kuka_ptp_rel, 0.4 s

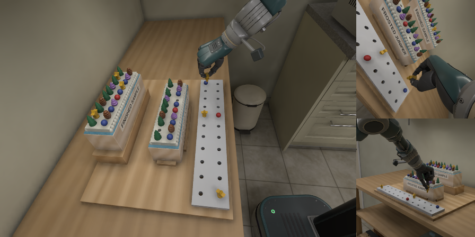R joints -6 122 -12 121 -116 32 -141, 477 -397 130, 8 -33 -94, 98 21 0, 0, tips 15 36 124, 16 57 125, 7 45 63, -10 43 56, -22 42 50. Torso joints 667. Camera 549 146 518, 7 -66 -75, -100 1 -10

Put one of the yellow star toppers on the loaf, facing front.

PTP_REL {A1 -16.50, A2 10.05, A3 20.50, A4 -10.87, A5 10.15, A6 9.70, A7 9.46}
GRIP(0.3)
SET_torso({t1 1.1})
